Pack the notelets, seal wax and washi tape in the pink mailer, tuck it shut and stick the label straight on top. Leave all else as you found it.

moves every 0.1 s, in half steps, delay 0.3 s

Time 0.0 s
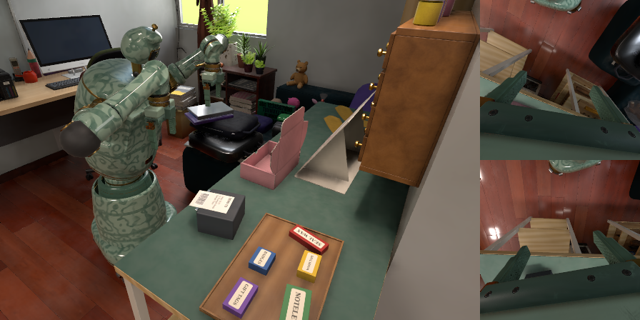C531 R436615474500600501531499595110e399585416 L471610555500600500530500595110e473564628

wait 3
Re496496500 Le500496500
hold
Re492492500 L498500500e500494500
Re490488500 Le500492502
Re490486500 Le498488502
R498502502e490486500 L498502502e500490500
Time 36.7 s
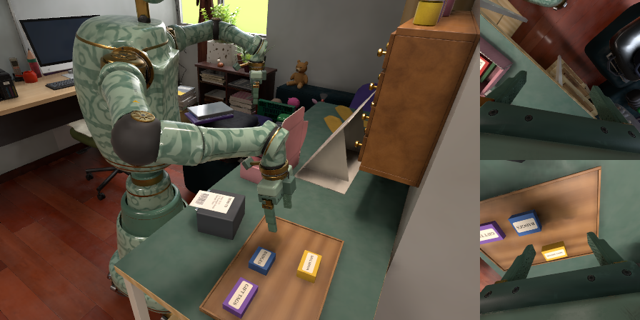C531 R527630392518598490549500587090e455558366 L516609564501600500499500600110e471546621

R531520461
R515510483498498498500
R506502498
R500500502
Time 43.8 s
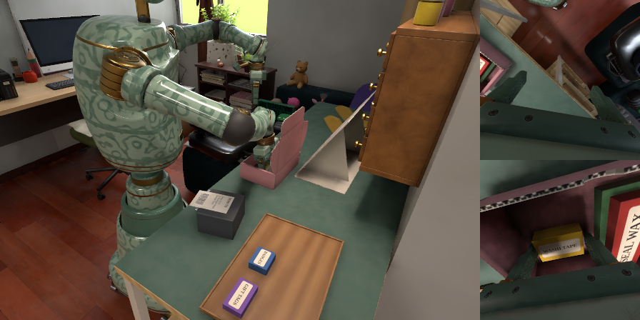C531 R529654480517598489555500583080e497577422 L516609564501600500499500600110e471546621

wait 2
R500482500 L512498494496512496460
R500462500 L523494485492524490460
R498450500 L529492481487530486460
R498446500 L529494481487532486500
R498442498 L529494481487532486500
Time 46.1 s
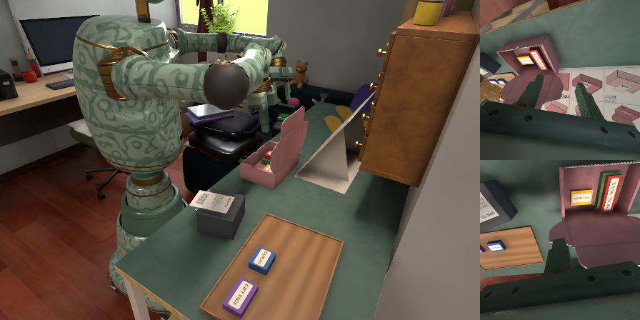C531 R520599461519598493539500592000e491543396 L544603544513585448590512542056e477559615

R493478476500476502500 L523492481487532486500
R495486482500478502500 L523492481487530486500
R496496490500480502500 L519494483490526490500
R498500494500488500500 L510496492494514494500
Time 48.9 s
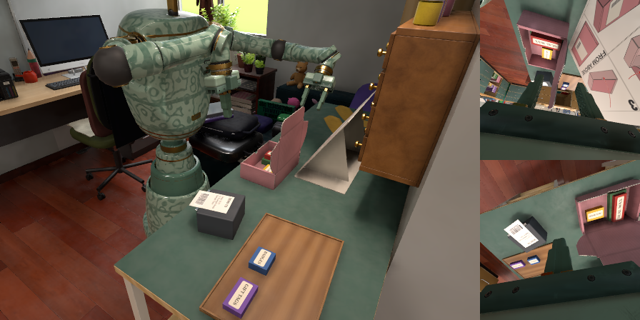C531 R490589465514598489561500579000e424542427 L566600516464574443585500447056e545565608

hold
hold
R510494496500486498500 L491508484500502500488
R520490491498474494500 L483518469
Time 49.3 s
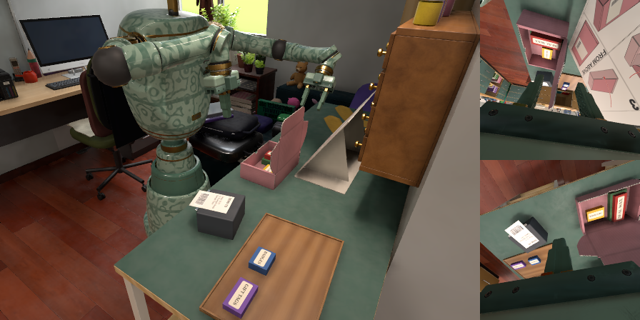C531 R490590465514598489561500579000e424542428 L566600516464574443584500446056e546565608

R526488489498468492500 L479528463
R528488491498464492500 L477534463500502500500
R530486491496464492500 L477538463
R530486491496464492500 L477540463
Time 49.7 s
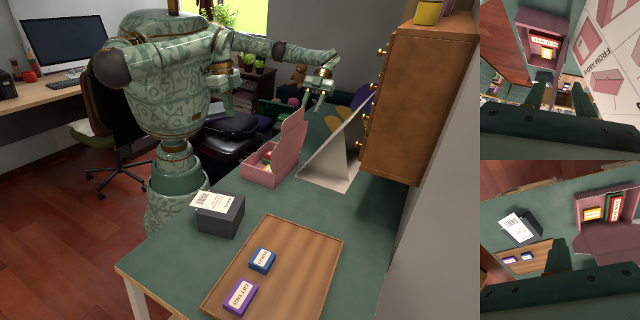C531 R493588464518598490550499586000e424544428 L564603512463574444584500446044e546567605

R528486491498464492500 L477540467
R528486491498464492500 L479540469
R526486493498468492500 L481536473500500498500
R522488493498474494500 L483530479
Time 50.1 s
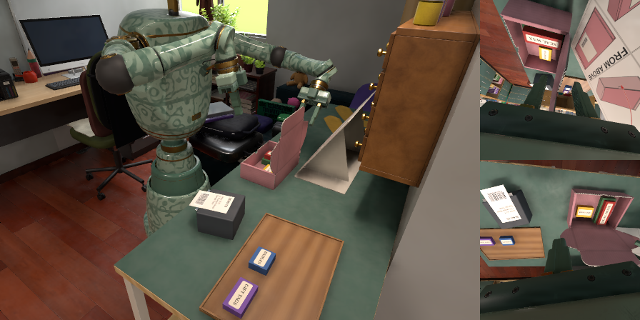C531 R499585461525597494524499597000e425547428 L558612503463574444583500445044e544571599

R512494496498484496500 L490516488
hold
hold
L500498500500500500460
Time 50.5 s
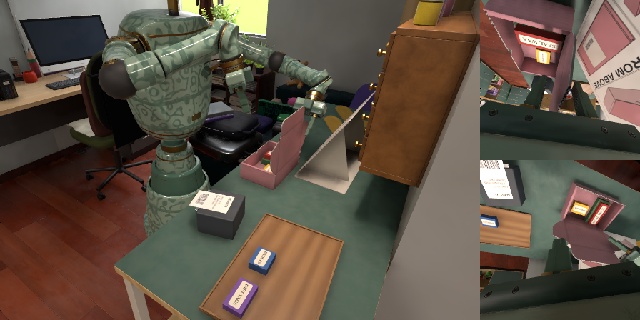C531 R505583460530595500502500600000e426550428 L555619498463574444583500445044e542575594

L500500500500500500460
L498500500500500500477
hold
hold
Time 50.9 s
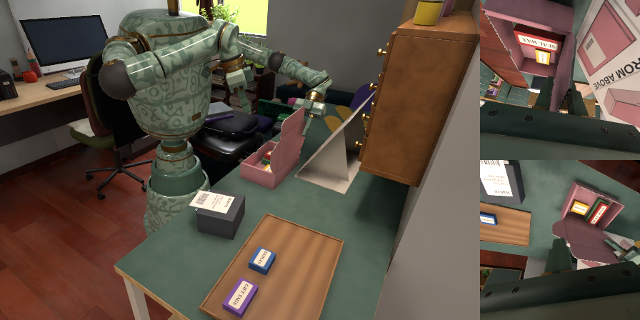C531 R505583459531595499501500600000e426550428 L555620498463574444583500445008e542576593

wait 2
R520500511502488498500
R543502520504474494500
R555504526504468494500
R559504526502466492500
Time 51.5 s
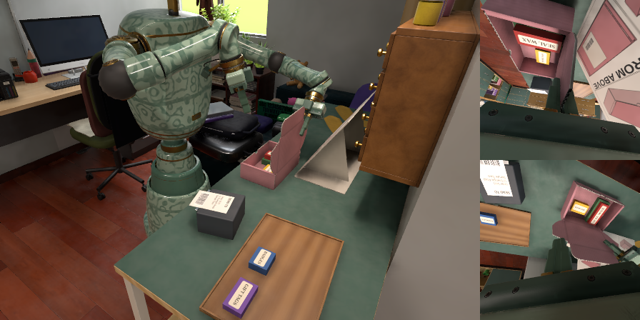C531 R505583460531595500500500600000e426550428 L555620498463574444583500445003e542576593

R561504528502464492500
R559504528504464492500
R559502528504464492500e551530530
R559502528504464490500e551528534
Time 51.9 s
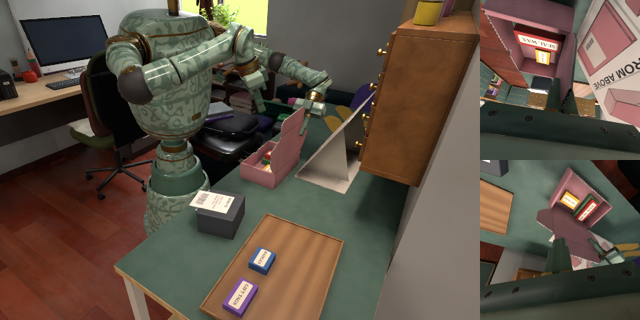C531 R518584465534593511475498597000e435555432 L555620498463574444583500445003e542576593

R561502528504464490500
R561504528504464492500
R559504528502464492500
R559504528502464490500
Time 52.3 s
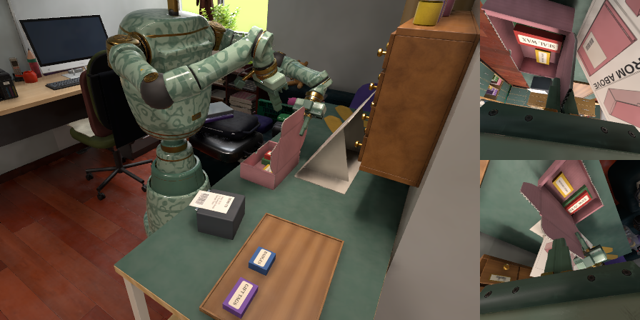C531 R531585471534591523449497586000e446560438 L555620498463574444583500445003e542576593

R555504526504466490500
R551510524504466492500
R539528521502474494500
R527544517500484494500
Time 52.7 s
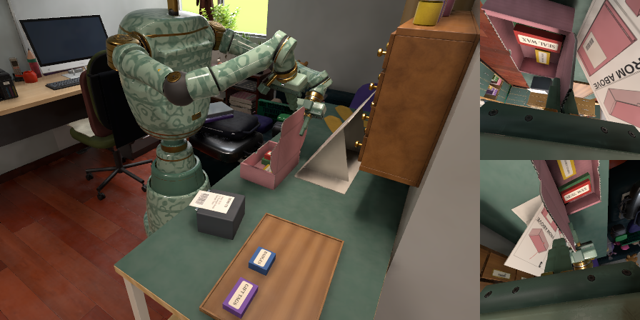C531 R544587477531588535427498568000e458562448 L555620498463574444583500445003e542576593

R512550508
R502546504
R489522514
R475498525500500500500
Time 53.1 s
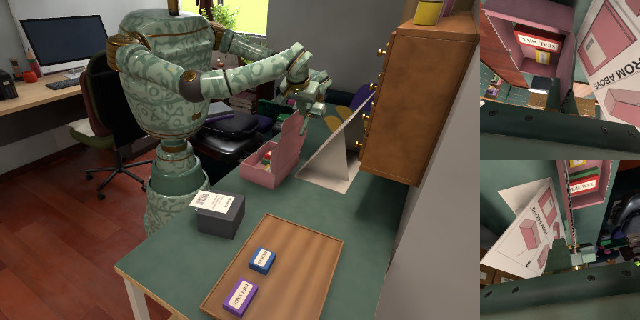C531 R552594481527587542416500555000e466563458 L555620498463574444583500445003e542576593

R465498531
R461510535
R463526533
R467542529
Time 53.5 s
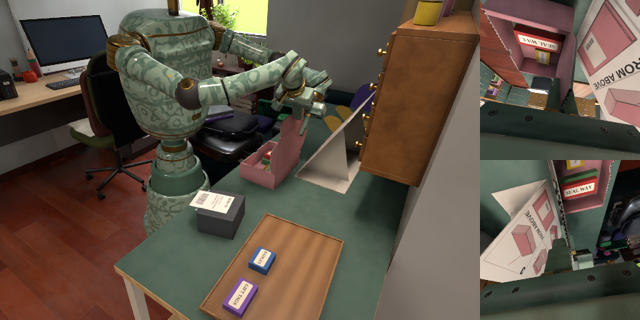C531 R548598485528587542416500555000e464568457 L555620498463574444583500445003e542576593

R473556523
R481558517
R490552508
R500548500 L504498498
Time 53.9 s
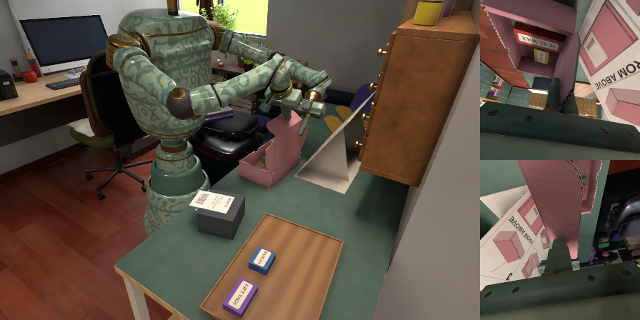C531 R541603491528587541417501555000e458574453 L554620498463574444583499444003e542576594

R504536496
R502516498
R496496502
R496472502
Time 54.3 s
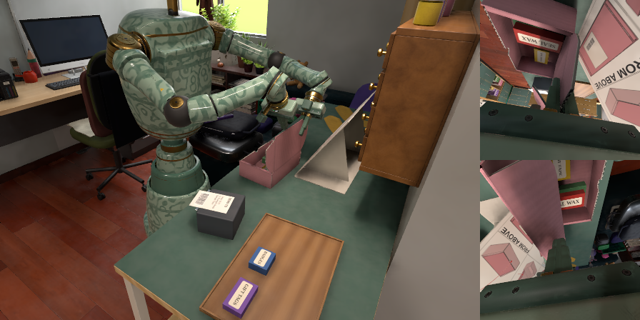C531 R540611492529586542416501555000e456580453 L554620498463574444583499444003e542576593

R510444494
R519426481500500500540 L498500500500500500513
R505434462
R482452443
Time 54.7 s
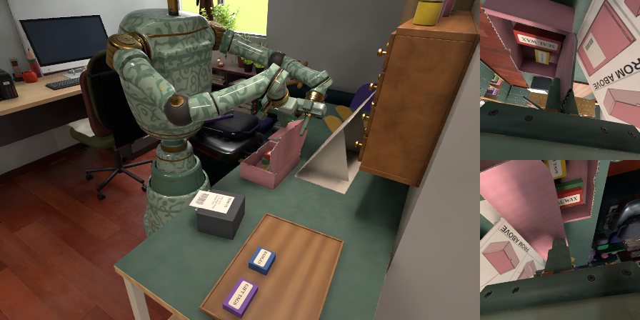C531 R540607492528587542416500555000e456579452 L555620498463574444583500445003e542576593

R467472425 L498498500
R461488417 L498498502
R457496414 L506496512504500496500
R457498414 L513494522510500494500
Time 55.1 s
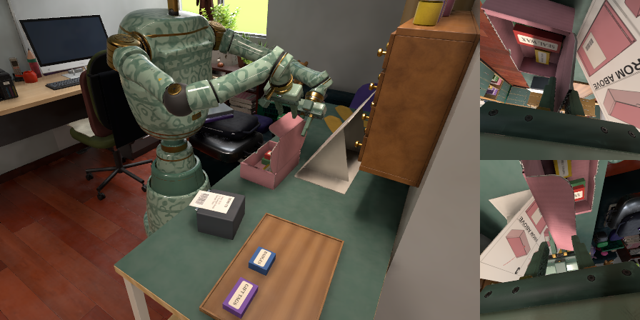C531 R539595482528586542416500555040e457570449 L555620498463574444583500445016e542576593

R457496414 L517492527512500494500
R459502415 L519492529512500492500
R465522427 L519492529514500491500
R474544445 L517492529514500491500
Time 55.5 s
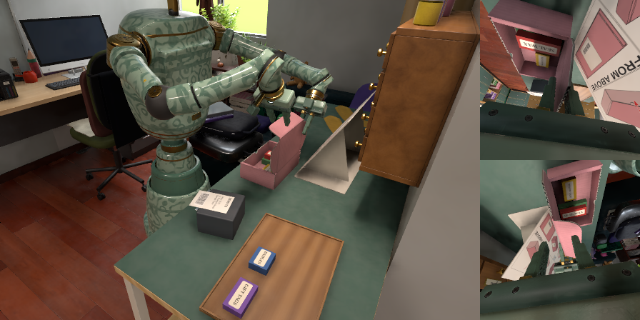C531 R530594463528586542416500555040e447569441 L557619501465578447583500445016e543574594

R485548469 L517494527512500492500
R496542490 L513496524510500494500
R500524500 L507494514
Le504490500
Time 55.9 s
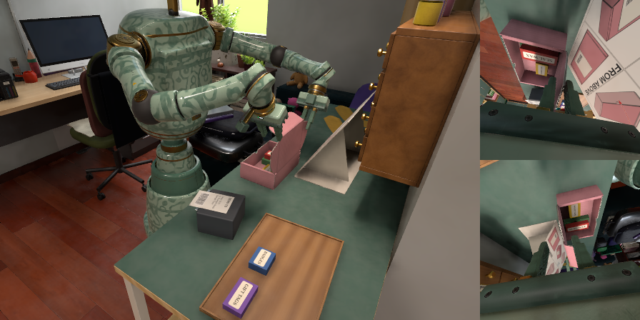C531 R523600448528586542416500555040e439571437 L561617507471585455584500445016e544570597

hold
L500500500
hold
hold
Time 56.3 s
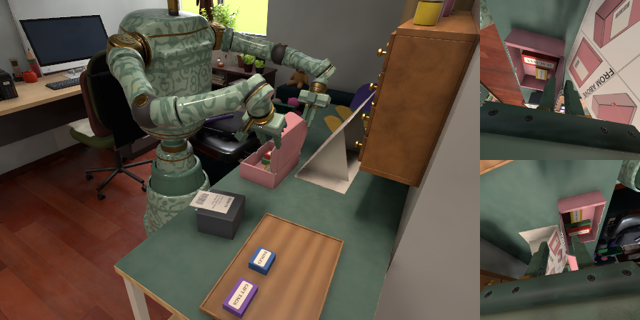C531 R523605448527586542416500555040e438574437 L562617509472586458584500445016e545568598

R498498502
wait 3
R502516510500502500500
R507532518 L500500498500502500500
R509542524 L502500498
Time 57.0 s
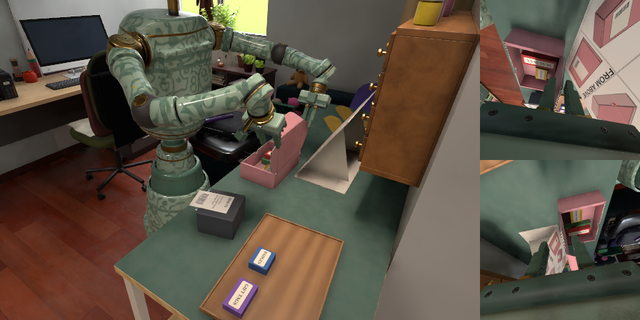C531 R523605448528586542416500555040e438574437 L563617509472586458584500445016e545568598

R513546524 L502500498
R511542520
R509532518 L500500498
R504518510
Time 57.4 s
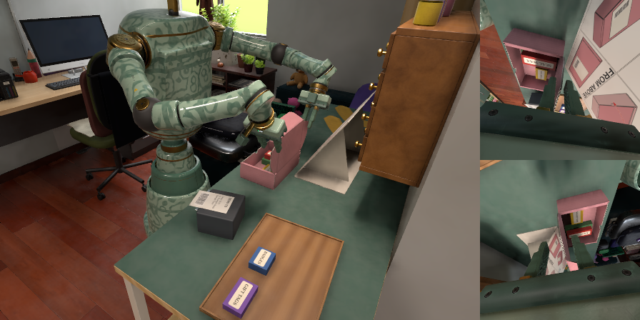C531 R524611452528586542417500555040e439577439 L563617509472587458583500444016e545568597

L500498500
hold
R500498500500502500460 L500498502500502500484
hold
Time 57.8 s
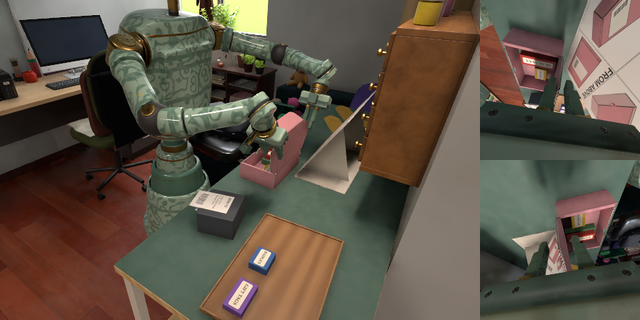C531 R526618455528587542417500555040e440581441 L563617508472586458583500444016e545568596

hold
hold
L498500500500498500500
R498498502500506498500 L496500500500492500500
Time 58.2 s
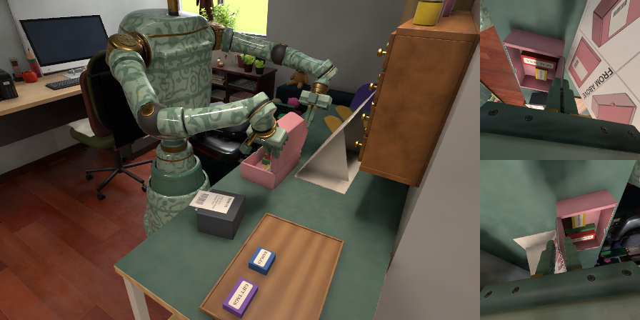C531 R526618455528587542417500556003e440581441 L563617509472586459582500443002e545568596

R496498504500514498500 L494500502500484500500
R494498506500522500500 L492500504500478500500
R492498508500528500500 L490500504500472500500
R492500508500532500500 L490500504502468500500
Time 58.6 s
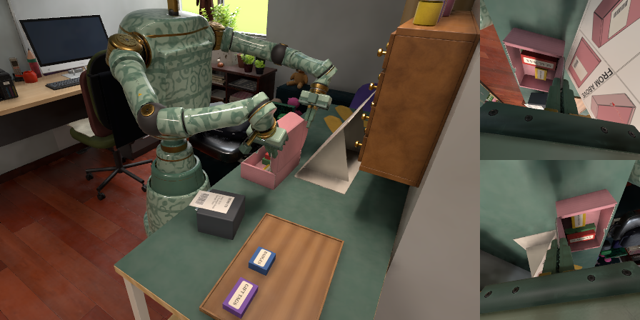C531 R526618455529587541418500558002e439581441 L563617509473586458584500446002e545568597

R492500510500532500500 L488500504502468500500
R492498510500534500500 L488500502502466500500
R494498510502534500500 L488500502502466502500
R494498510502534500500 L488500500502466502500
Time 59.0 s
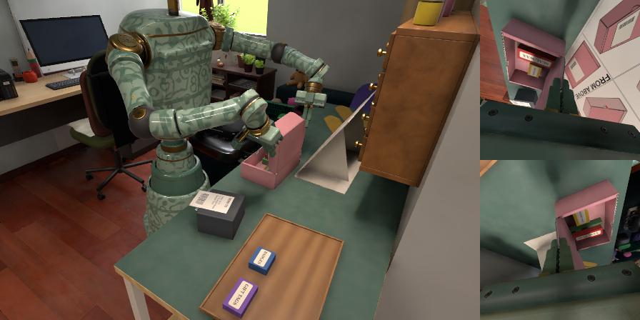C531 R525618456537587534432500573002e433583439 L562617509482586453593499464002e545568604

R494498512500534500500 L488500500500466500500
R496498512500534500500 L488500500500466500500
R496500512502534500500e496510504 L488500500502466500500
R496500510502534500500 L490500498502468500500
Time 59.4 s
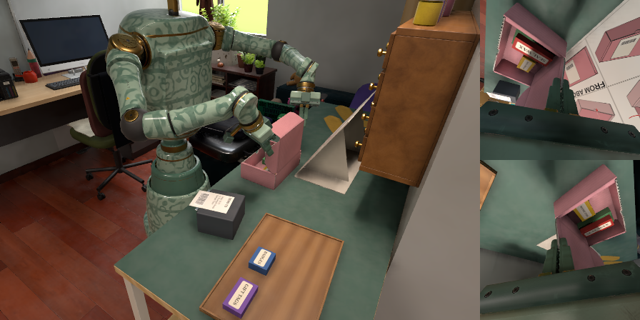C531 R523618458544587523453500588002e428584437 L559617510495586450599500490002e545566609

R498500510500532500500 L490500498502468500500
R500500512500532500500 L490500498502466500500
R498498512502534500500 L490500496500466500500
R498500512502534502500 L490500496500466500500e503488480
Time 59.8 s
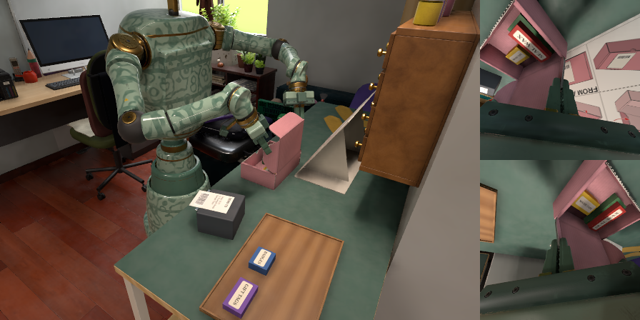C531 R522618460549586510479500598002e427586437 L557617510509586450599500516002e546565610

R500500510502532502500 L490498494502468500500e503488476
R502500510500532500500 L492498494502468500500
R502500512500534500500 L492500494500466500500
R502500510502534500500 L492500492500466500500
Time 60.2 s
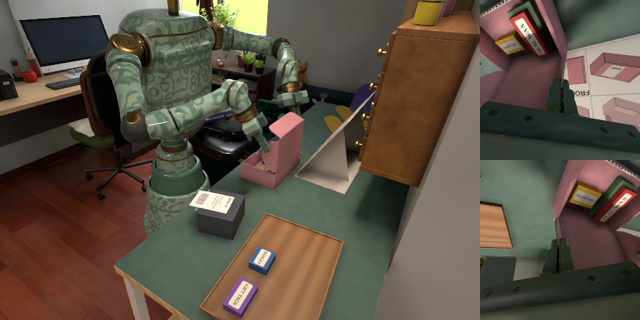C531 R522618462550586497505500600002e429587438 L555617509521586454591500542002e546563607

R504500510502532500500 L492498492502468500500
R504500510500532500500 L492498492502468500500
R504500510500532500500 L492500492500468498500
R502502512498532496500 L490502494496468494500
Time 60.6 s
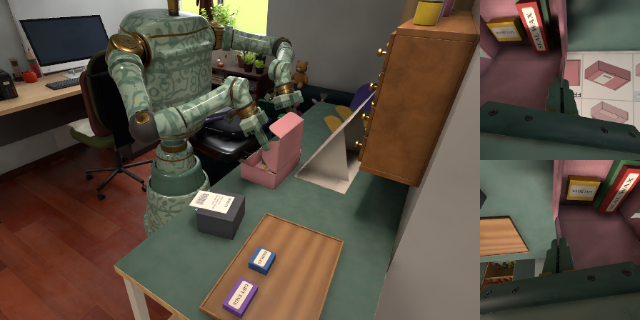C531 R523618465548586484531500595002e434587441 L553617508532586461577500564002e546562601

R497504514496530490500 L488502496494472490500
R491508514493522484500 L484506501489478484500
R487510517489514478500 L482510507487486480500
R483514515485506477500 L480512511485494477500
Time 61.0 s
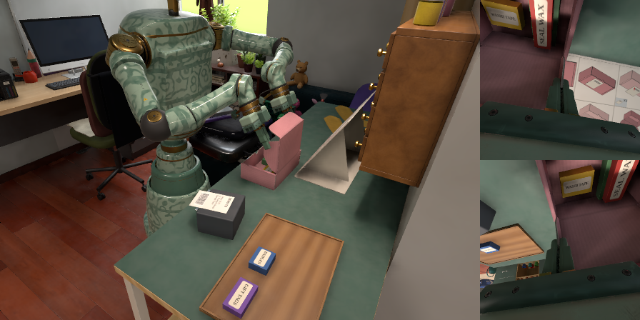C531 R523618467544585471555500584002e440588445 L551617507542585470557500582002e545562594

R481516515483502475500 L480514513483498473500
R480518513483500473500 L480518513483500473500
R480518513483500475500 L482518513483500473500e490536500
R482520513483500475500 L482520511483500473500e488538498
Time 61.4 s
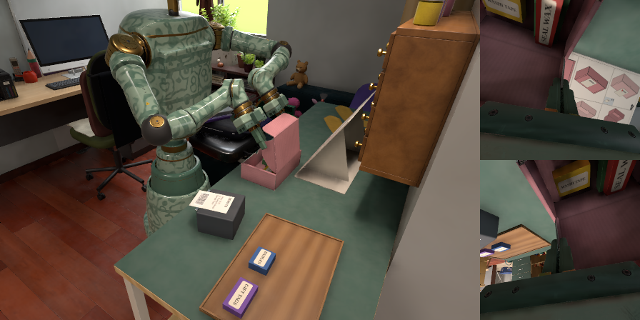C531 R521620470552575458564498577002e438593447 L547619508557575467547503588002e545565592

R482520511483500475500 L484522511485500473500e486546499
R484522511483500475500 L484522511485500473500e482550499
R486522511483498475500 L486524511485500473500e478556507
R484522507479490481500 L488522512491508470500e481548515
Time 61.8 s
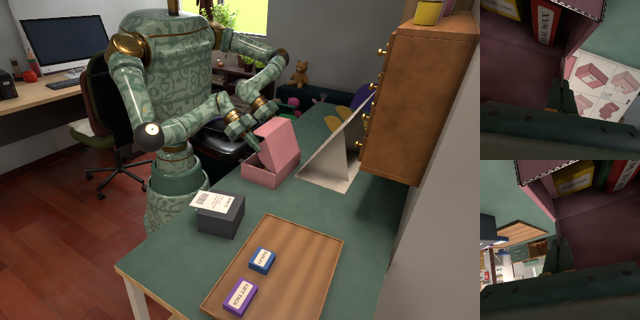C531 R517624472566555449564495577002e432599448 L543623511571556457548506588002e543574593

R486518505477484487500 L492520512497514470500e487534519
R492510502486490493500 L496512508499510482500e492518512
R496504502
L500502502502500498500
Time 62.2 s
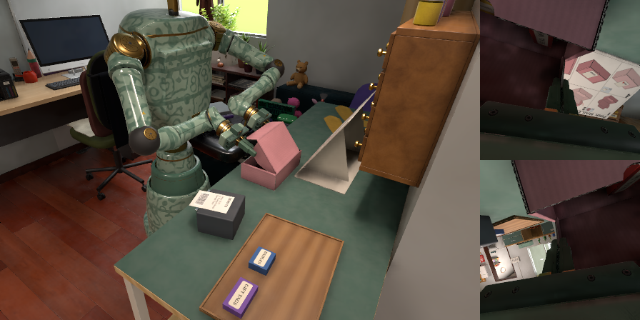C531 R514629474576534444560496580002e427602449 L540628513579534450552505585002e539584595

hold
L500502500
R500498500500500502511
hold
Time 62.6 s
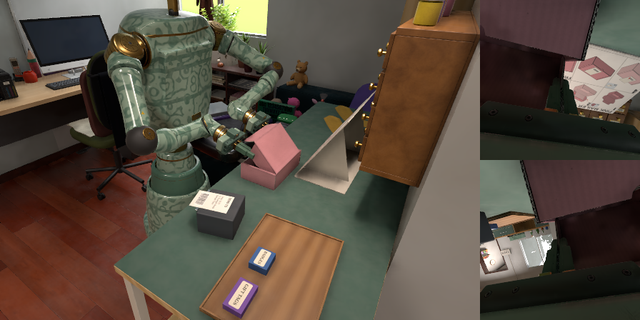C531 R513630475579527446557499582002e426601448 L540629514579527446556501583002e538586596

hold
R500500500
R496500502
R480494513
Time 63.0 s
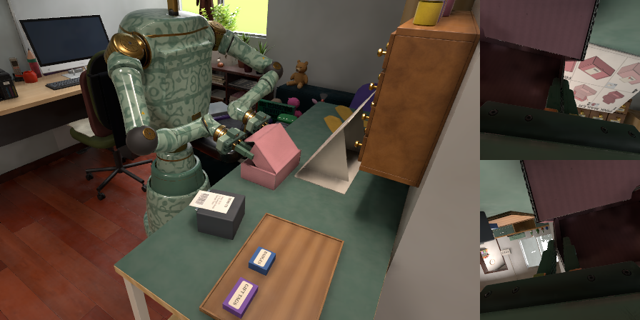C531 R513630475579527445557500582013e426601448 L540629514580527446556501583002e538587596

R465486521
R455486520498496504500e478502493
R452492510494492508500
R458498490491486514500
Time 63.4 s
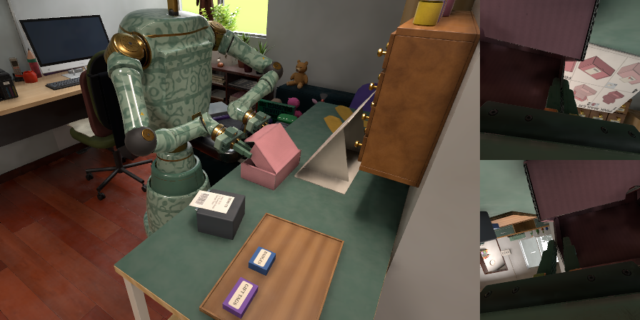C531 R510629477579528446557500582013e425602448 L540629514580527446556501583002e538587596

R463504475487482523527
R475494473485480527500
R487480478487478525500e490436456
R497468486487478525500e501436462
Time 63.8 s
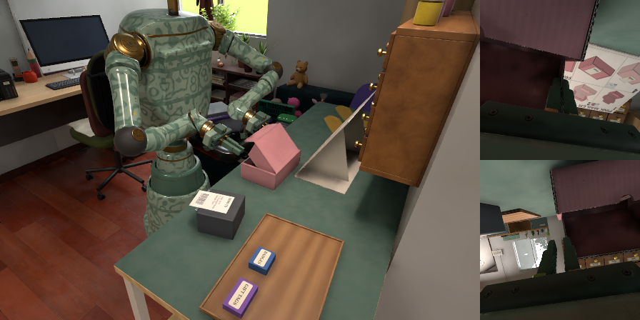C531 R500628477581532451549509587013e419600444 L540629514580527446556501583002e538587596

R506458492485480527500e507440470
R510452494485480527500e511442476
R510452494487480525500e509440478
R510454496487478525500
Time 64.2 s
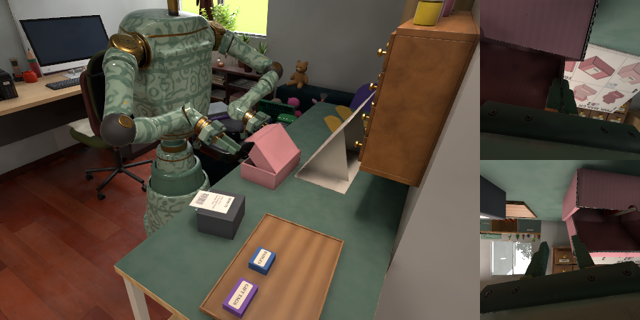C531 R498623473581543460531526591040e416587435 L540629514580527446556501583002e538587596

R510458498487478525500
R512464506487480525500
R517472513485480527500
R521484523485480527500
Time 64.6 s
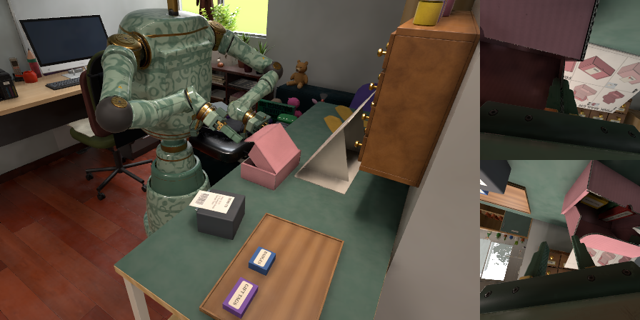C531 R500613472577555468509540591040e418574430 L540629514580527446556501583002e538587596

R525494531487480525500
R527500537487478525500
R528502541487478525500e569468525
R528504541487480525500
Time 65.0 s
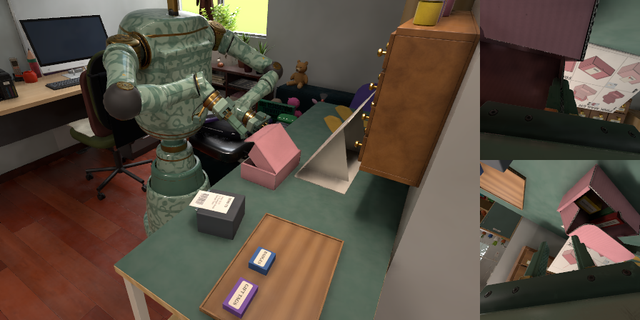C531 R504608475570566473486550586040e425564429 L540629514580527446556501583002e538587596

R528504541487480525500
R528504541485480525500
R530502541485480527500
R528502541487478527500
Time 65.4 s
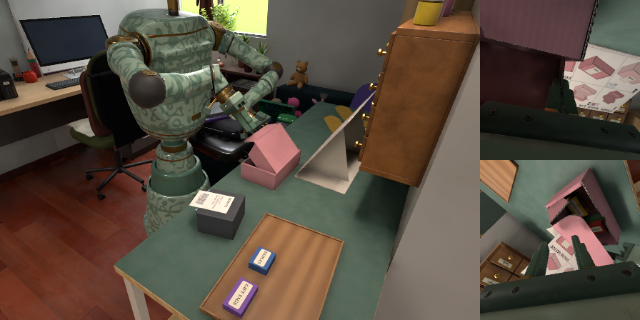C531 R511609484560576476463553576040e440558434 L540629514580527446556501583002e538587596

R528504541487478525500
R527504539487480525500
R525508535487480523500
R525518527491486514500
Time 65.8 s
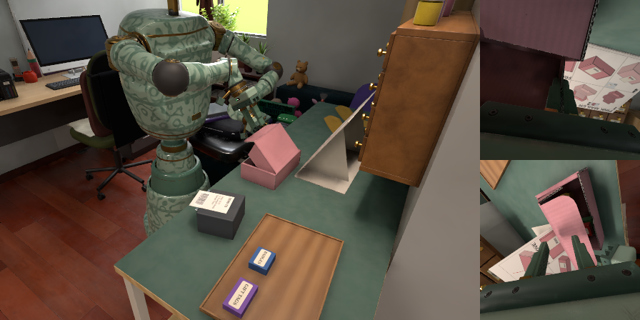C531 R517610494548585476441551562040e454553443 L540629514580527446556501583002e538587596

R523528519496494508500
R520534511
R516534507
R508520504
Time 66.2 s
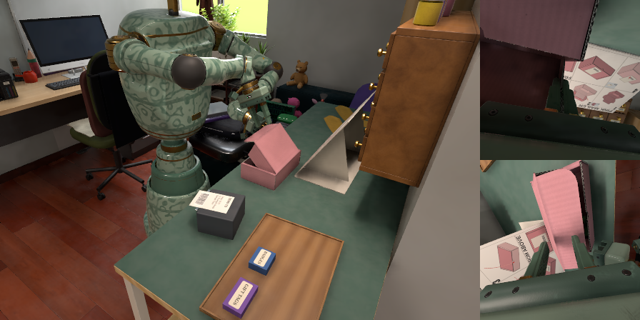C531 R523613501538589474427546550040e464551453 L540629514580527446556501583002e538587596

L500500500500500502511
hold
hold
hold
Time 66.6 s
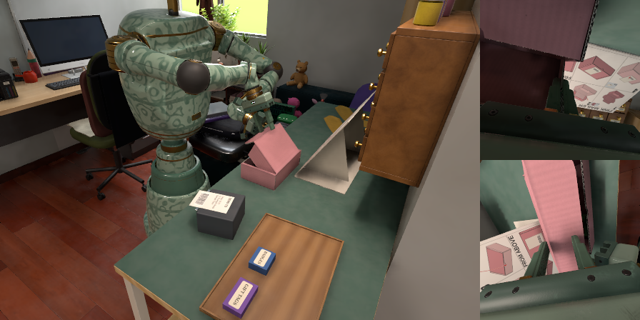C531 R526618502537589474426545550040e466556457 L540629514580527446556501583003e538587596

L496496502
L480492513
L465486527
L472486545502504502500e501502534
